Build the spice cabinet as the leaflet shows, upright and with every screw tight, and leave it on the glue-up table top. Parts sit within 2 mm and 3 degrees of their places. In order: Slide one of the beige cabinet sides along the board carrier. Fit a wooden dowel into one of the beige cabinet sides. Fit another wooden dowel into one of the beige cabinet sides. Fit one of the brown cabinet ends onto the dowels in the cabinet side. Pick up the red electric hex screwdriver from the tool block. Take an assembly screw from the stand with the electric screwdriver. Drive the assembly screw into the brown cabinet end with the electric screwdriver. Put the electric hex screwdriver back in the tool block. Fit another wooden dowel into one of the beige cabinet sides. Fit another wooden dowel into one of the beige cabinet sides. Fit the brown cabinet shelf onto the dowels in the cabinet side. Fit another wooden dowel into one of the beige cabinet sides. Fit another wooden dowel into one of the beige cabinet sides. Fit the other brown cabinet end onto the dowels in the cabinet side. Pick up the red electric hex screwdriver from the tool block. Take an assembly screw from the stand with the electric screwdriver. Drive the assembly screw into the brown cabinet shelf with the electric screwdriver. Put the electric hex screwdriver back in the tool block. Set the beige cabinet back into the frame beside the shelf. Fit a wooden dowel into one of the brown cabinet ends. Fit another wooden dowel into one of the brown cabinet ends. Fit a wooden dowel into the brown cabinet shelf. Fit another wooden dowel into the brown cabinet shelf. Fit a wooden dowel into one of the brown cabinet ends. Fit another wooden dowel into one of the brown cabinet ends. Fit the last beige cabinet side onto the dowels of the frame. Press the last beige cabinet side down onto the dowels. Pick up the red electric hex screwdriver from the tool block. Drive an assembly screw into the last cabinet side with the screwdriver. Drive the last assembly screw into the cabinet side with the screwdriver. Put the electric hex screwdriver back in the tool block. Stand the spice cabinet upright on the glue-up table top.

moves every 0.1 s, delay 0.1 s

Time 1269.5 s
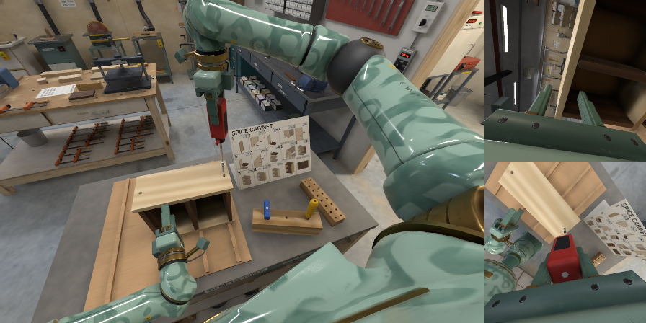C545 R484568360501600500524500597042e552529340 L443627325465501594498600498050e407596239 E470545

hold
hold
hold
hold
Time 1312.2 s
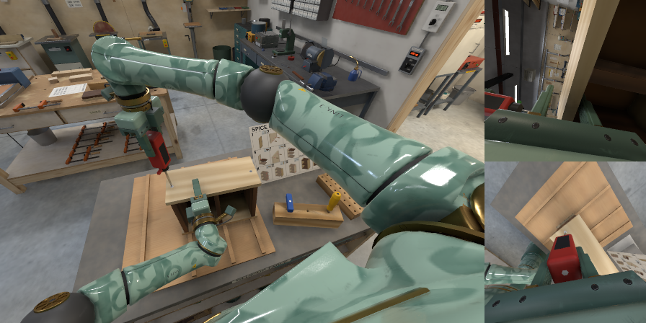C545 R441584347499600501518499598042e511537330 L460627350467499595497600500045e430594256 E470545

R501508500
R501497500 L501502495
R501483501 L504502486
R501469500 L508501476
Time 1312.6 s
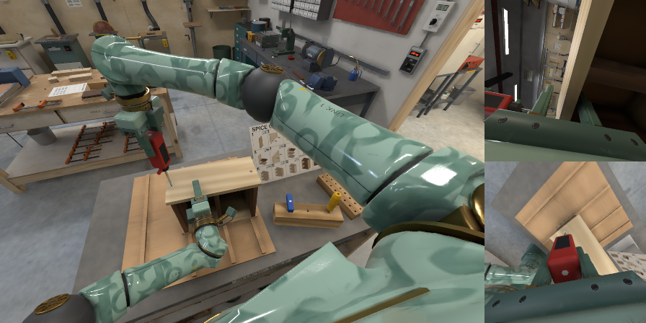C545 R441584347500600501519499598042e512536329 L461628348467500594497600500045e431594255 E470545

R500459496 L511501466
R499469495 L508502460498499497500
R500488498 L501506459495498494500e485511477
L486511464489497489500e476507475
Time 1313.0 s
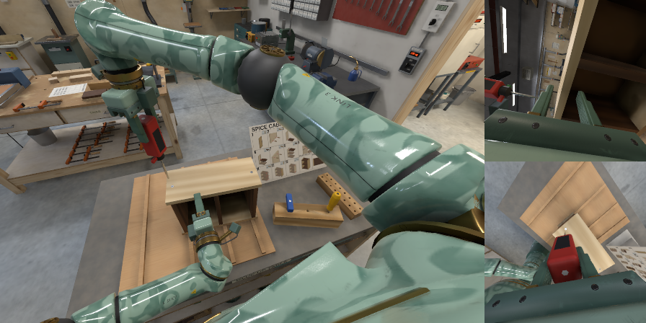C545 R441572347500600500523500597042e510529329 L464629332466505594502600496045e425601246 E470545

L473516467483495483500e467504472
L466516467479494480500e465501470
L465517465478493479500e466499469
L466516465478492480500e469496470
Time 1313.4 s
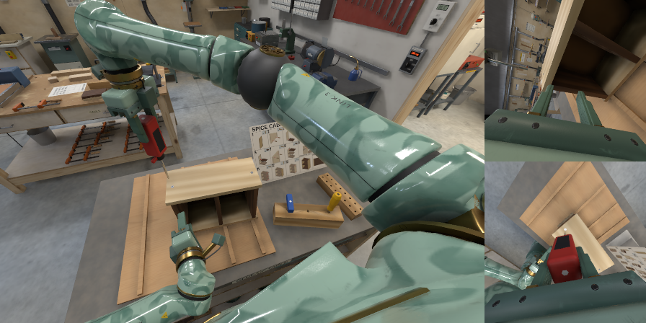C545 R441572347500600499523501597042e511529328 L453635319464535587525593473045e415602237 E470545

L467517466479491481500e472495472
L467516465478490481500e474493473
L467516464478489482500e475491474
L468515463478489482500e477488477
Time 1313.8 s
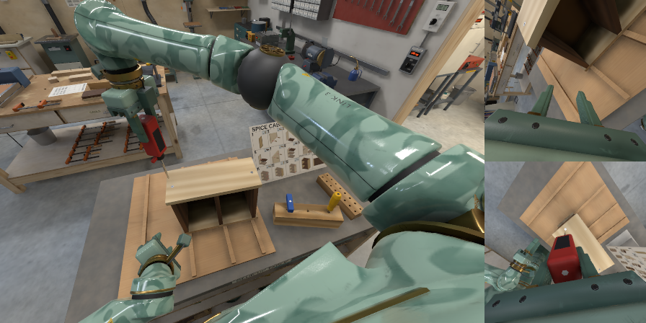C545 R441572347500600499523500597042e511529328 L437643303470572562557566451045e399598222 E470545

L468514464478488483500e478486480
L473512469481490486500
L479509477485492489500
L489505487491495494500
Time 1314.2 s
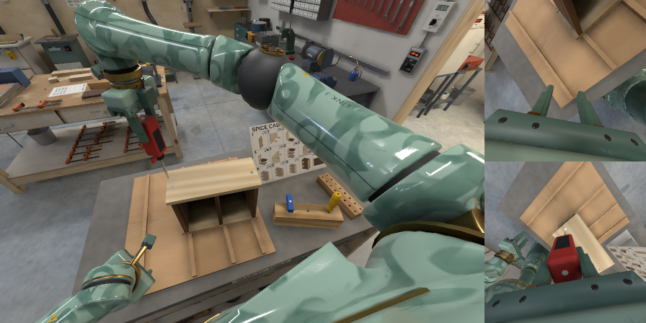C545 R441572347500600499523500597042e511529328 L426648290480591536575538446045e391593215 E470545

L496502494496498498500
hold
L500499500
L500499500
B500499495
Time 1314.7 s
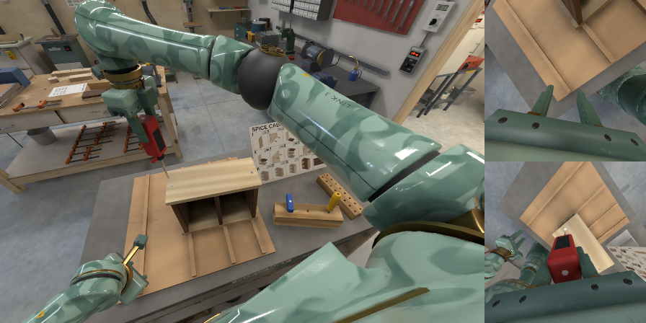C545 R441572347500600499523500597042e511529328 L425649289481592533577535447045e391592214 E470545

B500496484
B500492471
B499488458
B499485447
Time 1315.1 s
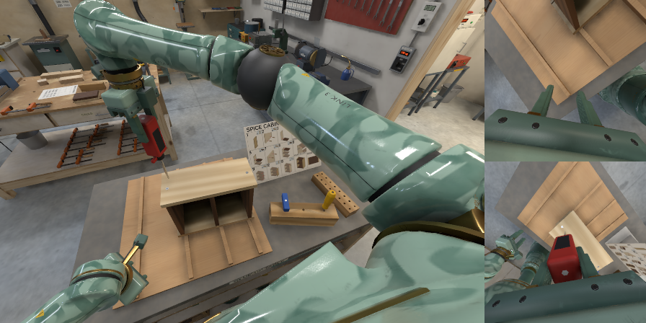C545 R441572347501600500523500597042e514529329 L425649289481592533577535447045e392592217 E470545

B498483438
B498480430
B498479425
B498479423
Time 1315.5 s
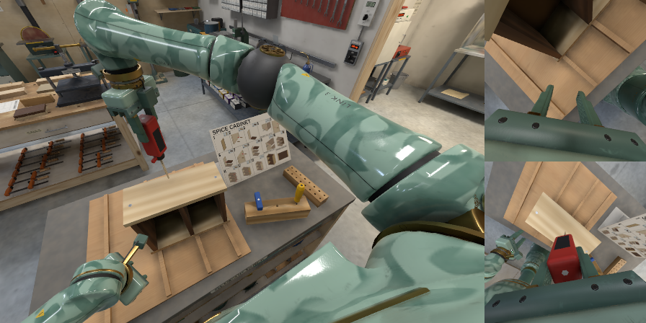C545 R441572347501600499523500597042e515529328 L425649289481592533577535447045e392592218 E470545

B498479422
B498479426
B498481431
B498483438
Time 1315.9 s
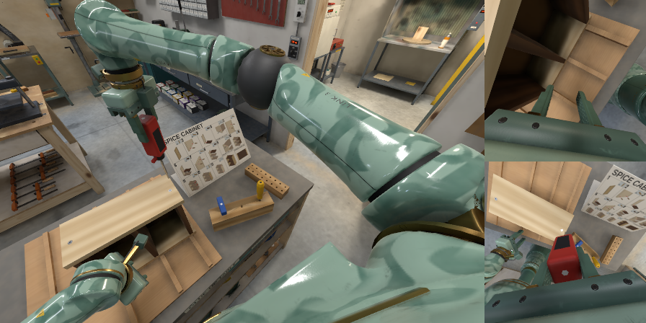C545 R441572347500600499523501597042e511529328 L425649289481592533577535446045e391592214 E470545

B499485447
B499488459
B500492470
B500496484
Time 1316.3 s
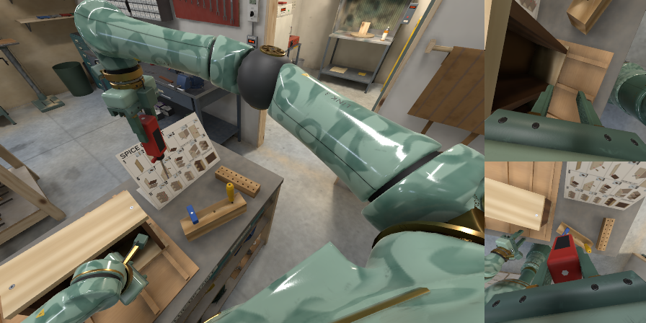C545 R441572347500600499523501597042e511529328 L425649289480592533577535446045e390592215 E470545

hold
hold
hold
hold
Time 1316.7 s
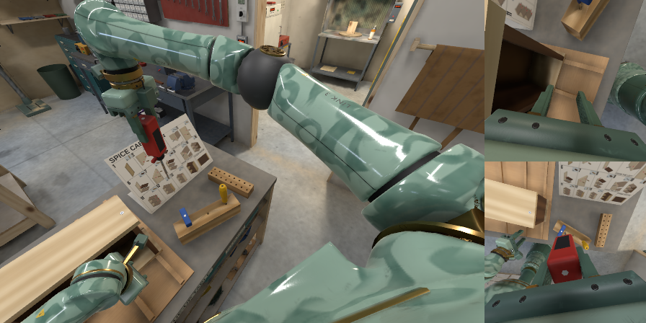C545 R441572347500600499523500597042e511529328 L425649289481592533577535447045e391592214 E470545

hold
hold
hold
hold
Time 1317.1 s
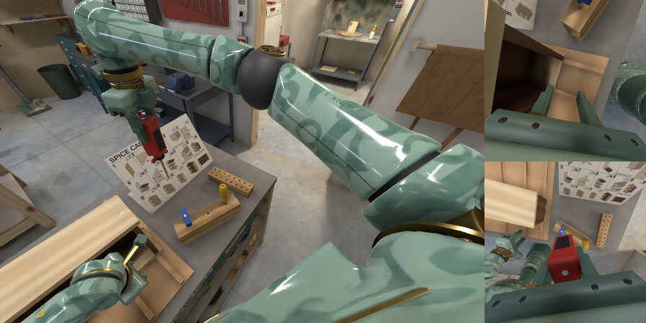C545 R441572347500600499523500597042e510529328 L425649289481592533577535447045e391592214 E470545

R507506499500493500500
R514515500500485500500
R522529501500477500500
R527540501500472500500
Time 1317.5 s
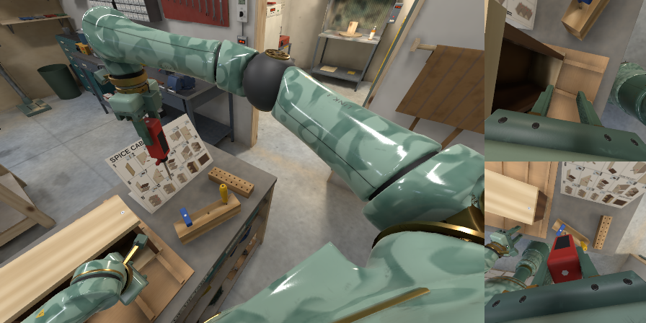C545 R445577347500600500508500600042e517535332 L425649289481592533577535447045e391592214 E470545

R526548501500473500500
R522550500500477500500
R519553499500481500500
R516554499500483500500
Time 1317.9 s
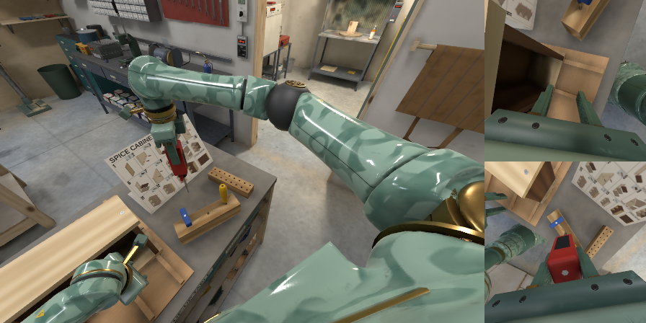C545 R454595348500600500474500597042e526547335 L425649289481592533577535446045e391592214 E470545

R515554500500484499500
R515552500500485499500
R512543500500488500500
R509529500500492500500
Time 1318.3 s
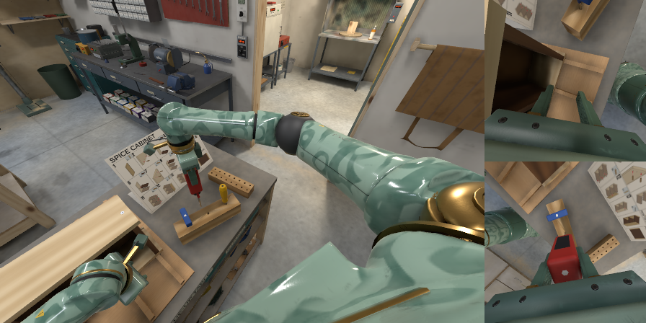C545 R461621348501600500450500586042e533566333 L425649289481592533577535447045e391592214 E470545

R505514500500496500500
hold
R500499499
hold
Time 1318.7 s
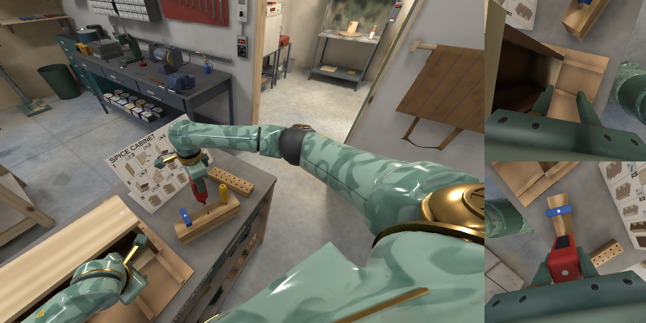C545 R463627348501600500445500584042e534568333 L425649289481592533577535447045e391592214 E470545

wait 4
R502501500501499501500
R505503501
R506506502
R505508501
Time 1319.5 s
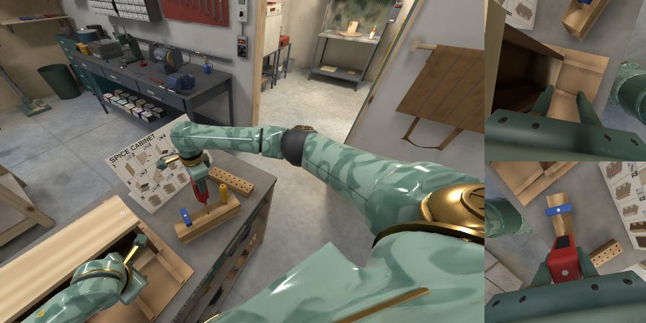C545 R464628348500600501445499583042e535569333 L425649289481592533577535447045e391592214 E470545

R503510500
R502511500
R500512500
R500513500
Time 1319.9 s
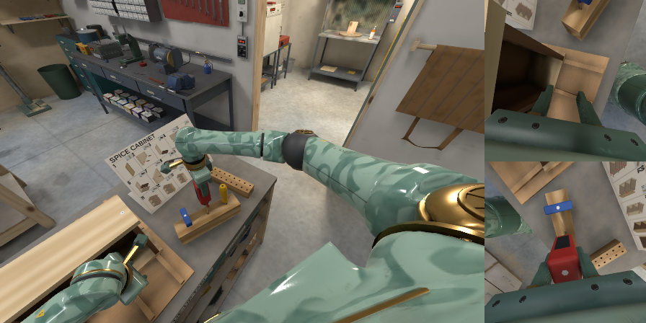C545 R465633349500600501445499583042e536571332 L425649289481592533577535447045e391592214 E470545

R500511499
R501508499
R500503499
hold
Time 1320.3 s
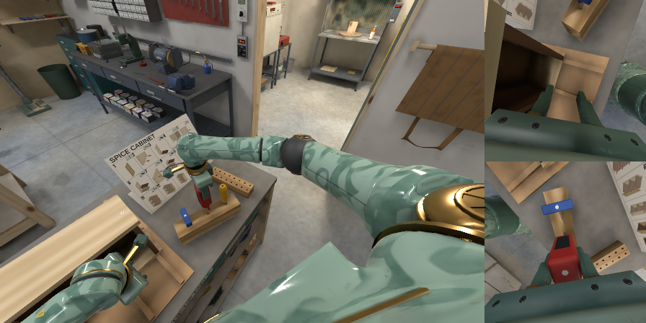C545 R465638349500600501445499583042e536574330 L425649289481592533577535447045e391592214 E470545

hold
hold
R501506500 L497501499500504505500
R501515500 L494502498500508511500
R501519500 L491503498500513518500
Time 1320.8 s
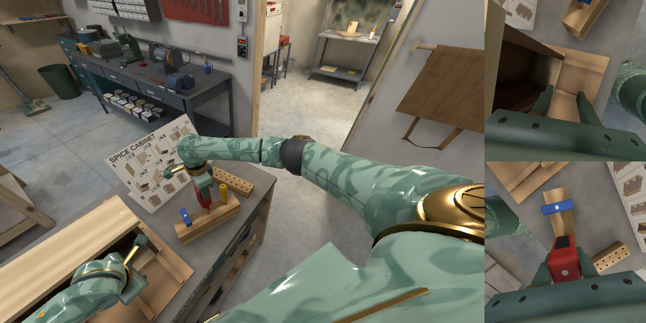C545 R465640349500600501444499583042e535575329 L424649289477591534573539444045e391592215 E470545

R500518500500499501528 L488504498501517523505
R500510500 L487505498501518526500
R501502499501500500500 L488504498500518526500
R500492499 L488504498499518526500
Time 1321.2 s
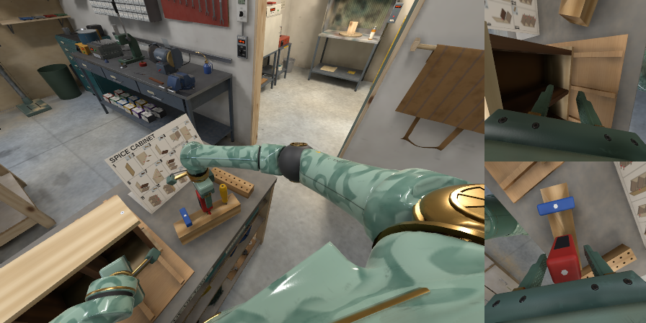C545 R465646349499600500444499583070e534578328 L419651288460582541546556431045e392593215 E470545

R500484500 L487504498498517526500
R500474500 L487504498497515527500e502501506
R502469499500501500500 L488504498496514527500e503501508
R506469497502505502500 L488503498495513528500e505503507
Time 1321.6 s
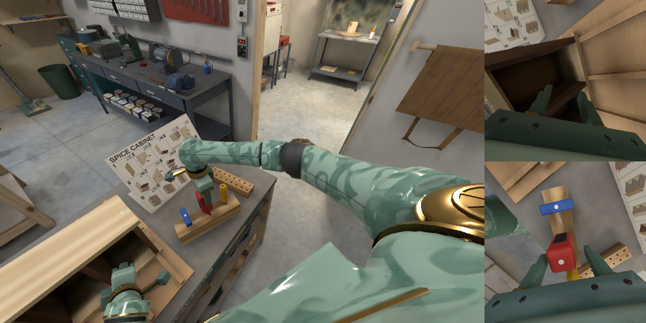C545 R465640349499600501444498583070e536575330 L414652287443564551503564423050e392594216 E470545

R512474493505510504500 L488503497495511528500e507505506
R520484490509515507500 L488503496494510529500
R526495487511519510500 L490503497493509529500
R529500485512522512500 L490503497492507530500
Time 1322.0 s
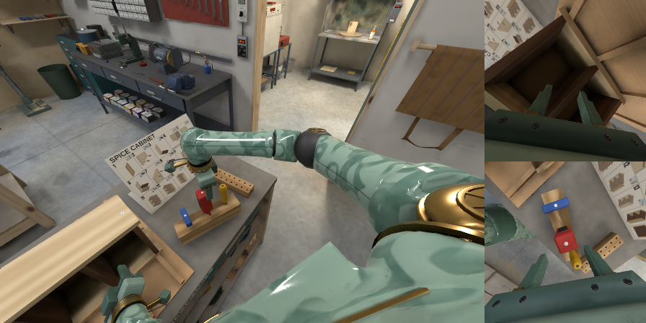C545 R471629346492599512460485590070e551572333 L408654286429539559460547421050e396596220 E470545

R528499485512521512500 L490502497492506529500
R522499488509517510500 L490503496492505529500
R516499491506513508500 L489503496492505529500e512507507
R508499496503507504500 L492502497494504523500
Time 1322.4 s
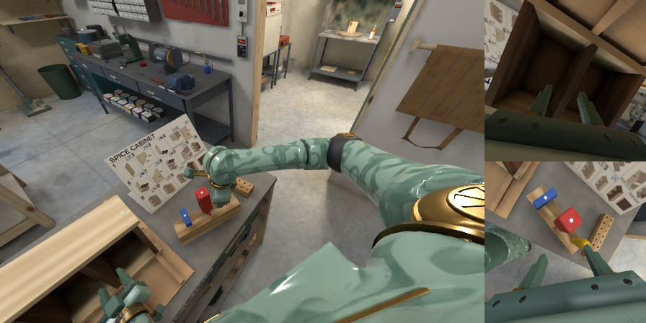C545 R481629340481593531490467594070e565574331 L404655285423513563439515422050e401600222 E470545

R503500499 L494501499496503517500
L498501499497501509500
hold
hold
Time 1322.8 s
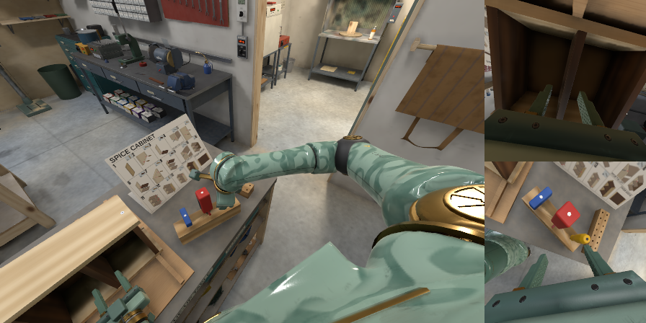C545 R483629339481592533495465594070e566575331 L402655285424500565435497424050e404601223 E470545

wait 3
R500500500
R501500500
R501500500
hold
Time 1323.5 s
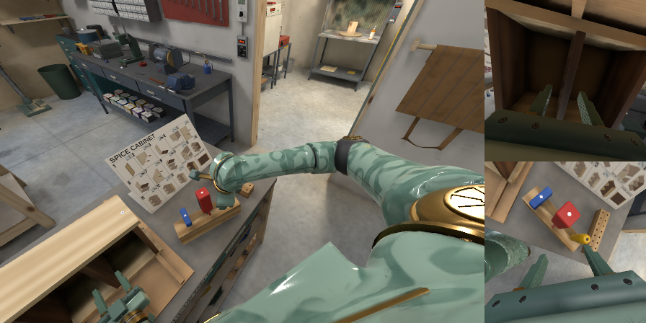C545 R483629340481592533494465594070e566575331 L402655285424500565435497424050e404601223 E470545

R500500500
hold
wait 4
L496500503501500500500
L491500506
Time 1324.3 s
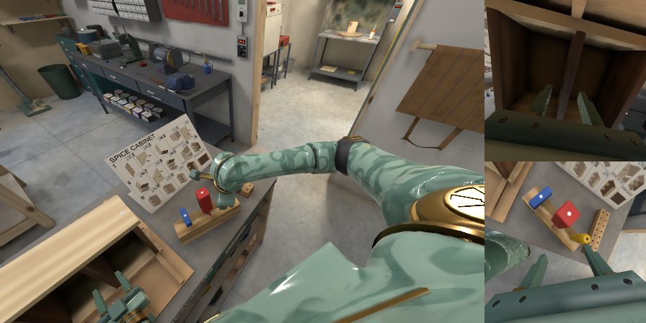C545 R483629340481592533494465594070e566575331 L402656285424500565435497424050e404601223 E470545

L486500510501500501500
L482500513502500501500
L481500516
L481500517
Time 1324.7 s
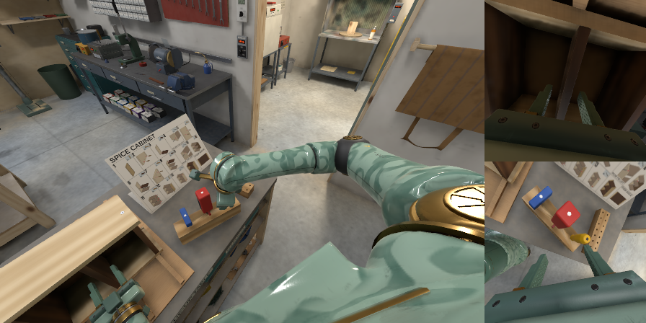C545 R483629340481592533494465594070e566575331 L394656290424498565435498424050e403599226 E470545

L480500517
L480500516e497491514
L484500513
L489499510
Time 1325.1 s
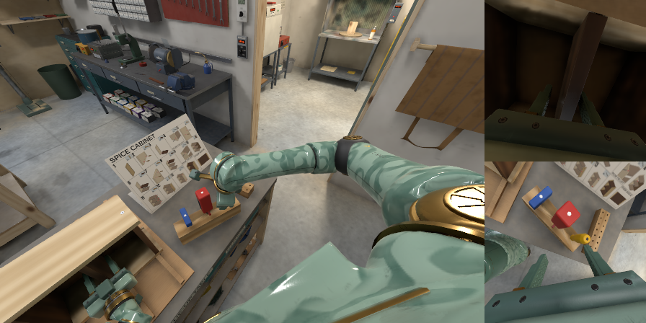C545 R483629340481592533494465594070e566575331 L387656297424498565435499424050e402597230 E470545

L494500504
hold
hold
L500499500499500500460
